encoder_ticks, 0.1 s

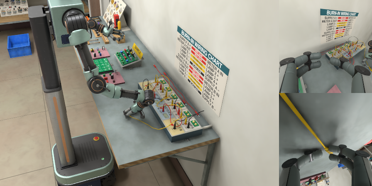R joints 4 21 66 44 -100 154, 314 -306 7, -39 43 -81, -91 -33 26, 13, tips 0 -15 129, 12 15 131, -12 15 131. L joints -32 21 139 48 -38 60, 422 148 323, 77 -54 -33, -57 -82 0, 18, tips 0 18 130, 12 -17 130, -12 -17 130. Torso joints 870. Base. Camera -89 -1645 1197, 27 76 -59, 94 -33 0
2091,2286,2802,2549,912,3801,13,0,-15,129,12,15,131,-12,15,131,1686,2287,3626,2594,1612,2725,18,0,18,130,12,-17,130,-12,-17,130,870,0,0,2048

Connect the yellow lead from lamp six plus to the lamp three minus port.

2094,2284,2790,2542,911,3800,6,0,-12,129,12,10,131,-12,10,131,1687,2284,3627,2592,1609,2725,19,0,19,129,12,-17,131,-12,-17,131,870,0,0,2048
